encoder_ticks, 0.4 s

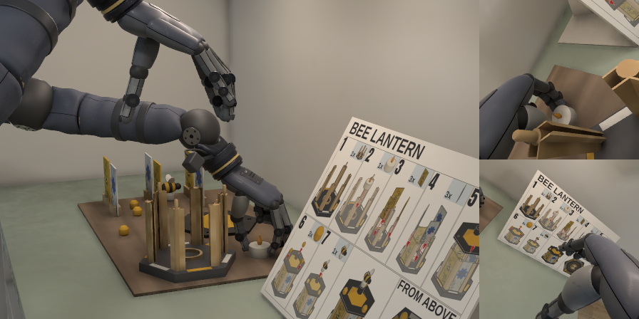R joints 76 52 -42 106 -117 101 -141, 554 -280 314, 0 0 -100, 100 0 0, 96, tips 15 -12 123, 21 106 124, 4 106 125, -13 107 122, -28 104 102. L joints 72 3 -72 37 59 -48 5, 748 25 26, 3 6 -100, -88 47 0, 30, tips 15 -24 124, 24 -69 125, 6 -69 125, -10 -40 64, -22 -39 58. Torso joints 636. Camera 386 -1223 470, 25 94 -22, 97 -26 -1
2918,2635,1565,3259,719,3199,449,96,15,-12,123,21,106,124,4,106,125,-13,107,122,-28,104,102,2863,2083,1224,2467,2716,1498,2109,30,15,-24,124,24,-69,125,6,-69,125,-10,-40,64,-22,-39,58,636

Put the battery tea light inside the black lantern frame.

2916,2636,1565,3261,719,3198,450,96,15,-12,123,21,106,124,4,106,125,-13,107,122,-28,104,102,2904,2109,1204,2526,2729,1452,2155,14,17,-45,118,23,-58,123,6,-58,122,-10,-40,60,-21,-40,55,636
